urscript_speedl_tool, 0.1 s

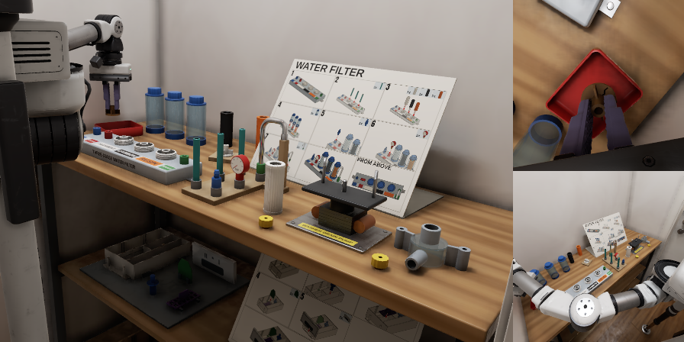R -416 272 1422, 0 100 0, -100 0 -6, 15. Base. Camera 365, 1 31 95, 100 -5 0

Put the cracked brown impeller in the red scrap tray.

speedl(in_tool([-0.004, 0.001, 0.033, 0.00, 0.00, 0.00]), a=5)
rq_move(239)
set_base([0.000, 0.000, 0.00])
